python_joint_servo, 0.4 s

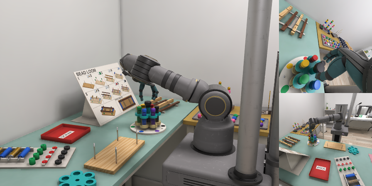R joints -12 66 -76 71 27 78 82, 445 -310 159, 1 0 -100, -67 -74 0, 48, tips 13 9 105, 18 70 106, 3 69 105. Torso joints 539. Base. Camera -102 894 501, 43 -87 -23, -90 -44 -1
arm.servo_j([-0.205, 1.160, -1.327, 1.245, 0.466, 1.356, 1.433])
arm.gripper.move(0.048)
arm.move_thumb(0.013, 0.009, 0.105)
arm.move_index(0.018, 0.070, 0.106)
arm.move_middle(0.003, 0.069, 0.105)
torso.move(0.539)
base.move(0.000, 0.000, 0.000)

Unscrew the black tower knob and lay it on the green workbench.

arm.servo_j([0.079, 1.294, -1.272, 0.814, 0.566, 1.793, 1.906])
arm.move_middle(0.003, 0.070, 0.105)
